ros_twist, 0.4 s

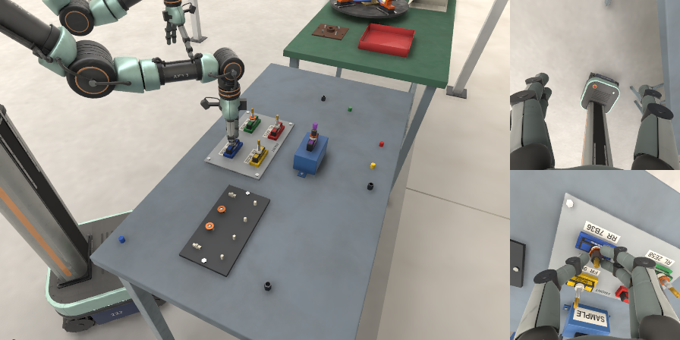R 572 -184 886, 0 0 -100, 31 95 0, 16, tips 0 -17 146, 12 15 146, -12 16 146. L 509 259 994, 0 0 -100, 31 -95 0, 126, tips 0 75 145, 12 -74 147, -12 -74 147. Base. Camera 382 -944 1512, 23 67 -70, 94 -33 0

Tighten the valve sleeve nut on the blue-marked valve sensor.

right_twist: {linear: {x: 0.005, y: 0.000, z: 0.000}, angular: {x: 0.00, y: 0.00, z: 2.11}}
right_gripper: {position: 0.015}
right_thumb: {thumb_x: 0.000, thumb_y: 0.000, thumb_z: 0.000}
right_index: {index_x: 0.000, index_y: 0.000, index_z: 0.000}
right_middle: {middle_x: 0.000, middle_y: 0.000, middle_z: 0.000}
left_twist: {linear: {x: 0.000, y: 0.000, z: 0.000}, angular: {x: 0.00, y: 0.00, z: 0.00}}
left_gripper: {position: 0.126}
left_thumb: {thumb_x: 0.000, thumb_y: 0.000, thumb_z: 0.000}
left_index: {index_x: 0.000, index_y: 0.000, index_z: 0.000}
left_middle: {middle_x: 0.000, middle_y: 0.000, middle_z: 0.000}
cmd_vel: {linear: {x: 0.000, y: 0.000}, angular: {z: 0.000}}
